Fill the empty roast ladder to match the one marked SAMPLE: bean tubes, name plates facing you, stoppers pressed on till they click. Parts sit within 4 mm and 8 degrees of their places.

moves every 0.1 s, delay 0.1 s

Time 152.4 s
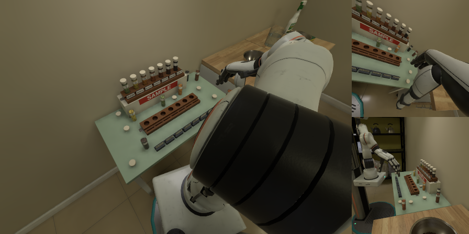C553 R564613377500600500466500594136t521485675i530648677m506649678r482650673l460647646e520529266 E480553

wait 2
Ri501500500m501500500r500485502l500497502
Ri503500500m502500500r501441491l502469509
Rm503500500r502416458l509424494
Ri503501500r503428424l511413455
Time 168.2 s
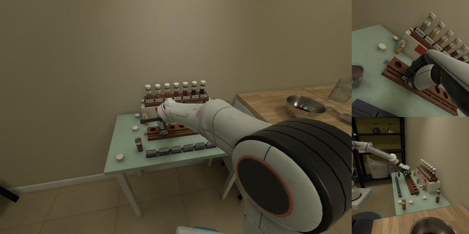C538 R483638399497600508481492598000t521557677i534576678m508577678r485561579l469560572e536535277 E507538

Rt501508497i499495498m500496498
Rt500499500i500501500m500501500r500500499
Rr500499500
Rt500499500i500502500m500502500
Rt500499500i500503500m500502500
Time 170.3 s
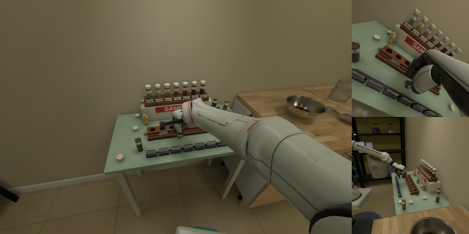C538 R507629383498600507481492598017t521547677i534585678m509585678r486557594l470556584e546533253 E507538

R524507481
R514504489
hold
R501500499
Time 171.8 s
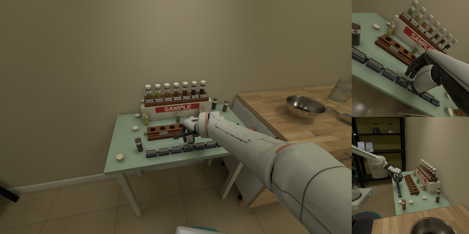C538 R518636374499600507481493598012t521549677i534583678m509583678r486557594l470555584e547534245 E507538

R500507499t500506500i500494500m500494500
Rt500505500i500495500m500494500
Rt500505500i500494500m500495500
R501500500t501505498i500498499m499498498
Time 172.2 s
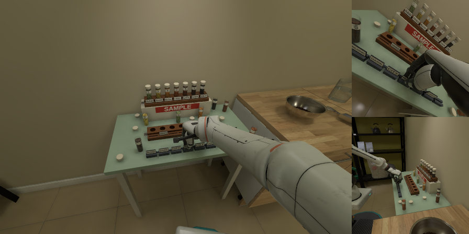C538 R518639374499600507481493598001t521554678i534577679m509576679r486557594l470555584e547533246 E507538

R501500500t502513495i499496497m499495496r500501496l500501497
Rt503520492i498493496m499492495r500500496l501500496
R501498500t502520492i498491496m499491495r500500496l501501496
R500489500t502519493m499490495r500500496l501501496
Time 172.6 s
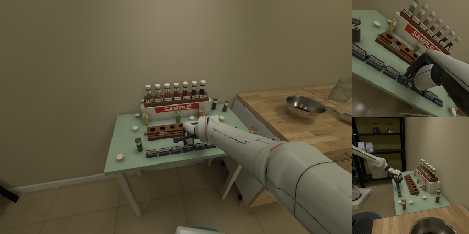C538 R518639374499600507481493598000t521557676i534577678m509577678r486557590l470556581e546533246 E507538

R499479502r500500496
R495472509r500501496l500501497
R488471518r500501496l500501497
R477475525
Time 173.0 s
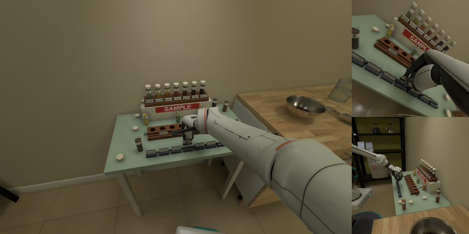C538 R516629377499600507481493598000t521557676i534577678m509577678r486558586l470557577e547534245 E507538

R468481526r500501496l500501497
R460486520500500498500
R455489513501500497500r499501497l500501497
R451493507502500497500
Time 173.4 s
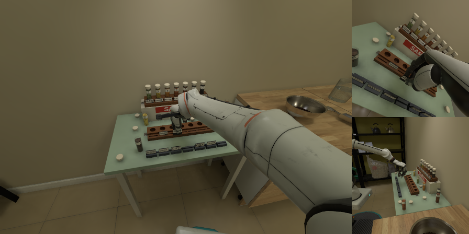C538 R498621387502600506481494598000t521557676i534577678m509577678r486559581l469559574e544533258 E507538

R450496504502499497500i497491497r499502498
R451500505501499496500
R452504509501500497500
R459511513501500498500
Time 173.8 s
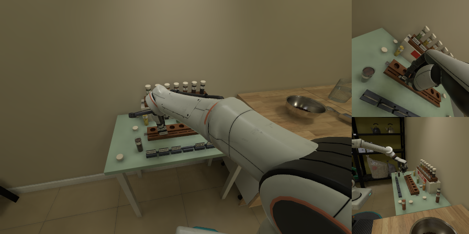C538 R476621391508599508481494598000t521557676i533577678m509576678r485560580l469559572e537534270 E507538

R468517515
R482521511
R494520505
R500511501
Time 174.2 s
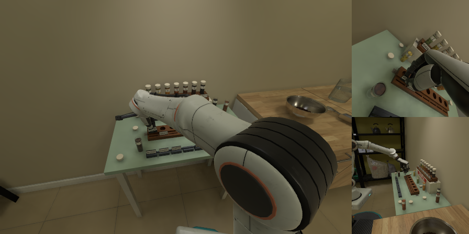C538 R467630395510599508481494598000t521557676i533577678m509576678r485560580l469559572e529537278 E507538

hold
hold
hold
hold
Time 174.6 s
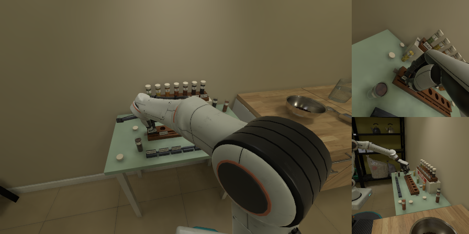C538 R467631395509599509481493598000t521557676i533577678m509576678r485560580l469559572e530537278 E507538

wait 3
R502500499501499500500
R502501499
R501502499501499500500
R500503499
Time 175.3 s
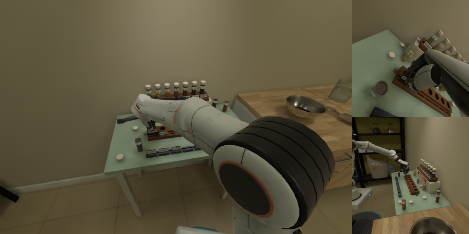C538 R467631395509599510479492598000t521557676i533577678m509576678r485560580l469559572e530536278 E507538

R501503499
R501503499
R501504499
R501504499
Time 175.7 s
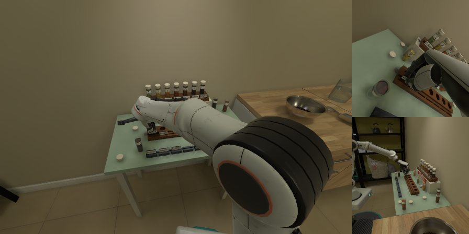C538 R467633395509599510479492597000t521557676i533577678m509576678r485560580l469559572e530537278 E507538

R501504499
R501503499500500501500
R501504499500500503500
R503504500500500504500
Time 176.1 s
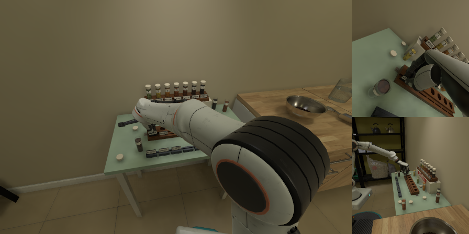C538 R467635395508599510479492597000t521557676i533577678m509576678r485560580l469559572e530537279 E507538

R504504500499500505500
R504504500499500505500
R504504500499500505500
R504503500500500504500
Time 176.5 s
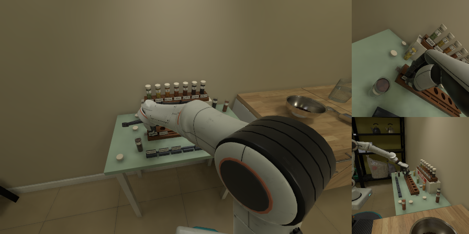C538 R468638395501600508479492598000t521557676i533577678m509576678r485560580l469559572e531536279 E507538

Rt501518494r500501499
hold
hold
Rt501511497i499495499m500495498
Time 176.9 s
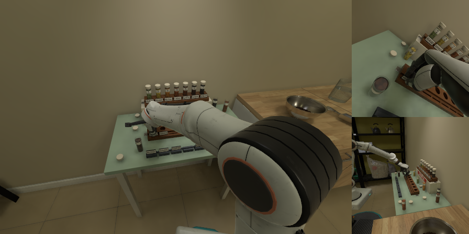C538 R468638396498600509480491598000t520556676i533576678m509576678r486561579l469559572e531536278 E507538

Rt500501500i500499500m500499500r500499500
Rt500499500i500501500m500501500
Ri500503500m500502500
Rt500499499i500504500m500503500
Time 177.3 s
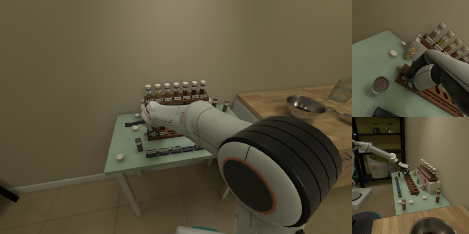C538 R468638396498600509480491598001t520554677i533576678m509577678r486560579l469559572e531536278 E507538

Rt500498499i500504500m500503500r500501500
R501499500t501494500i500509501m500508500r500499502l500499502
Rt501494500i501511501m500509500r500498508l501497508
Rt501496500i501512501m500509500r500498507l500499506
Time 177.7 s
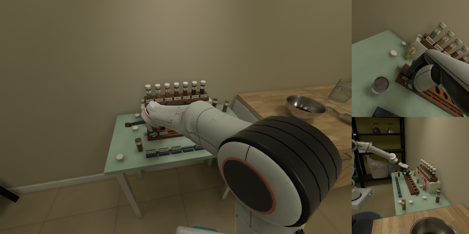C538 R468638396498600508480491598009t521550676i532579677m509582677r486559581l469559573e531536278 E507538

Ri502511502m500506501l500499503
R501495500i501506501m500500501r500500503l501498504
R501483499499501500500i501504501m500497500r500500503l502498505
R501474495i500498500m500497500l501499505
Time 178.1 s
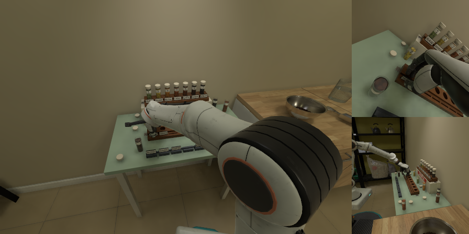C538 R468637396498600508480492598020t521548676i534590678m509588678r486558588l469556580e532536277 E507538

R502472486i500495500r500500503
R503479475i500495500r500500503l500500502
R503490461i500497500r500500503
R502501453r500499502
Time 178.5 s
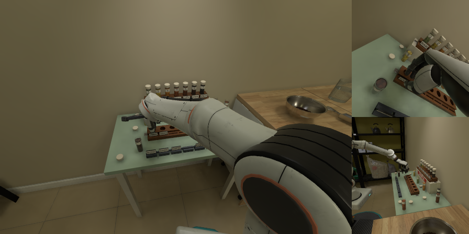C538 R469627388498600508481492598017t521548676i534586678m509586678r486558592l470555584e538534267 E507538

R501508452499500499500
R501512457498501499500
R501513467
R501511479
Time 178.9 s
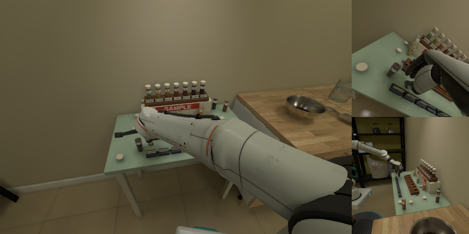C538 R469630369499600508482492598017t521547676i534585678m509586678r486557593l470555585e544533258 E507538

R501506491
hold
hold
hold
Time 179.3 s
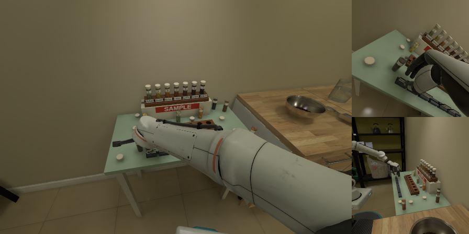C538 R469633365499600507481493598017t521547676i534585678m509586678r486557593l470555585e545533257 E507538

R501509499t500504500i500494500m500495500
R500517499
R500514500i500494500m500495500
R501507500t500503501i500494500m500495500
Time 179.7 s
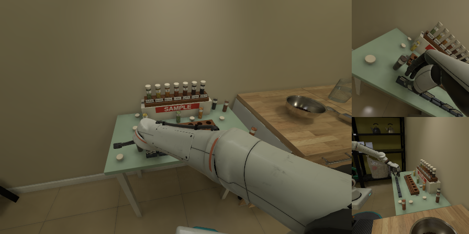C538 R469638365499600507481493598009t522551676i534580678m509581678r486557593l470555585e543533259 E507538

Rt500503500i500494500m500495500
Rt500504500i500495500m500495500
Rt500506500m500495500
Rt500507498i499496498m500498498r500500499l500500499
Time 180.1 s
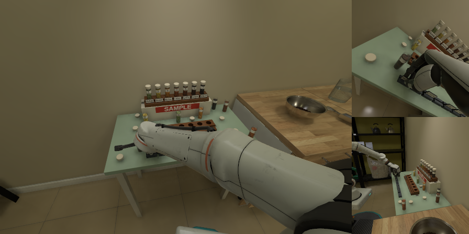C538 R469639365499600507481493598002t522553677i534575679m509576678r486557593l470555585e543533259 E507538

Rt501515495i498492497m500495497r500500496l501500496
R501498499t502521492i497489496m499492495
R501488499t502519493i497489496r500500496l501501496
R501475501t502520493i496488495m499490495r500500496l501501496
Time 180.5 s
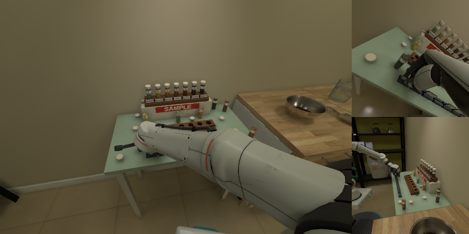C538 R469638365499600507482493598000t522555677i534575679m509576678r486557590l470555581e544533258 E507538

R503462506m500491496r500500496
R506456513r500501496l501501497
R514462524499499499500r500501496l500501497
R523472534500500497500
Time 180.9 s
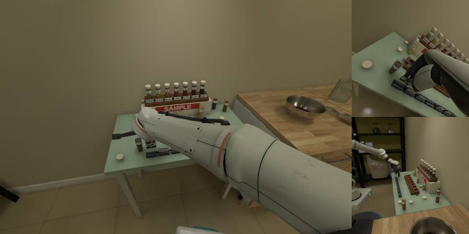C538 R471621369499600507481493598000t521555677i533574678m509575678r486557585l470557577e546533256 E507538

R530485539501500496500r499501496l500501497
R534494541501500496500
R536502541501500496500
R535508540502500496500i498489496r500502498l500501498
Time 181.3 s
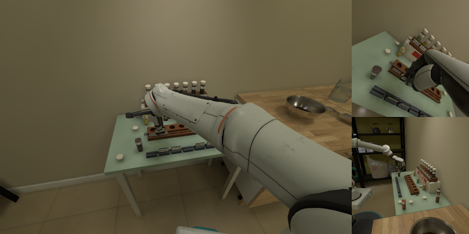C538 R484616386505600507480494598000t521555677i533574678m509575678r486558581l470558574e541533263 E507538

R529519534502501497500
R522527527502501498500
R513529515r499502499l500501500
R506525505
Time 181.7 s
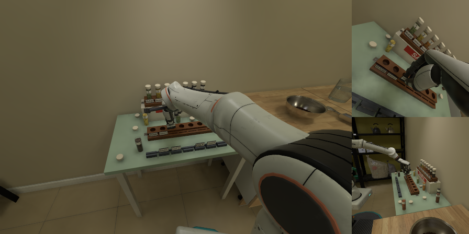C538 R495625400508599507480495598000t521555677i534574678m509576678r486560579l469559572e538534272 E507538

R502515500
hold
hold
hold
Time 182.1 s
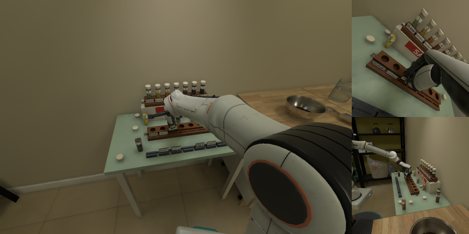C538 R496631401509599508481493598000t521555677i534574678m509576678r485561579l469560572e538534274 E507538

hold
R500500499500501500500
R501501500500502500500
R501502500500502500500
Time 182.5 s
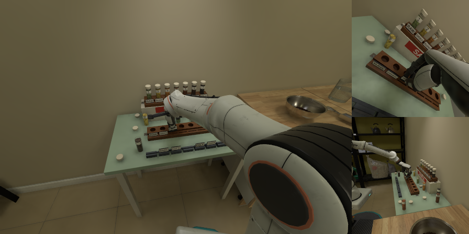C538 R496631401509599508482493598000t521555677i534574678m509576678r485561579l469560572e538535274 E507538

R501503500
R501504499
R501504499
R501504499
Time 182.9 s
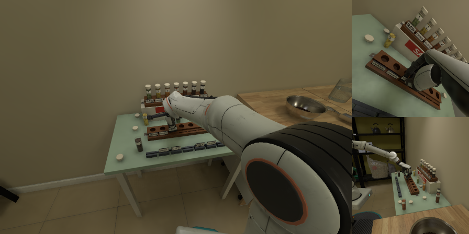C538 R496633401509599508483493598000t521555677i534574678m509576678r485561579l469560572e537535275 E507538

R501504499
R501504499
R501503499500500501500
R502504499500500502500
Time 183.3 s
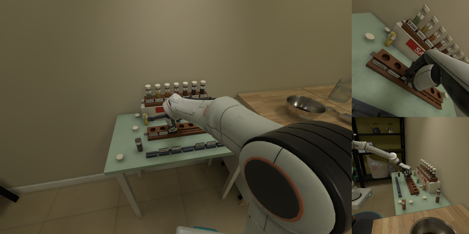C538 R496635401509599508483493598000t521555677i534574678m509576678r485561579l469560572e537535275 E507538

R503504500499500504500
R503504500499500505500
R504504500499500505500
R505504500499500505500
